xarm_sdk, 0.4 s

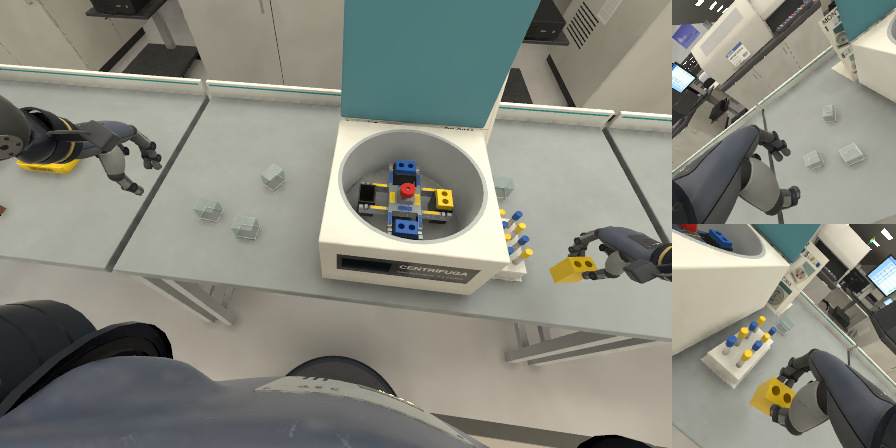R 454 -429 128, 0 0 -100, 97 22 -1, 27, tips 15 25 124, 24 67 125, 6 67 125, -10 40 59, -21 40 53. L 380 420 279, 0 0 -100, -99 -15 0, 44, tips 15 -17 124, 24 -76 126, 7 -76 125, -10 -40 66, -21 -39 59. Base. Camera 117 14 666, 51 11 -85, 21 -98 0
right.set_servo_cartesian([454.4, -428.9, 128.4, -179.7, 0.1, 103.0])
right.set_gripper_position(241)
right.move_thumb(14.9, 25.1, 124.1)
right.move_index(23.7, 67.3, 125.2)
right.move_middle(6.2, 67.4, 124.7)
right.move_ring(-9.6, 40.0, 58.5)
right.move_little(-21.1, 39.7, 52.8)
left.set_servo_cartesian([380.3, 419.6, 278.6, -179.7, 0.2, -81.4])
left.set_gripper_position(385)
left.move_thumb(14.6, -17.4, 124.2)
left.move_index(23.9, -75.9, 125.6)
left.move_middle(6.7, -75.9, 125.2)
left.move_ring(-9.9, -40.1, 66.0)
left.move_little(-21.4, -39.0, 59.5)
base.move(0.0, 0.0, 0.0)

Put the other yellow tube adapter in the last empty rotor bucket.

right.set_servo_cartesian([460.7, -377.7, 213.1, -179.4, 0.1, 115.3])
right.set_gripper_position(108)
right.move_thumb(17.3, 50.1, 116.3)
right.move_index(21.5, 53.8, 121.3)
right.move_middle(5.7, 55.9, 120.6)
right.move_ring(-10.1, 41.3, 56.6)
right.move_little(-21.1, 40.6, 51.2)
left.set_servo_cartesian([380.3, 419.7, 278.6, -179.7, 0.2, -81.4])
left.set_gripper_position(384)
left.move_thumb(14.7, -17.5, 124.2)
left.move_index(23.9, -76.0, 125.9)
left.move_middle(6.6, -75.2, 125.5)
left.move_ring(-9.9, -40.1, 65.7)
left.move_little(-20.7, -39.2, 59.0)
